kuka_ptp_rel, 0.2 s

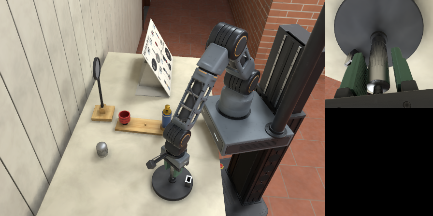R joints -36 33 113 0 34 4, 399 246 916, 0 0 -100, 51 -86 0, 36. Torso joints 556. Base. Camera 596 815 1753, -18 -73 -66, -98 21 4

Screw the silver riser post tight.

PTP_REL {A1 -0.06, A2 -0.19, A3 0.35, A4 0.01, A5 -0.61, A6 -23.86}
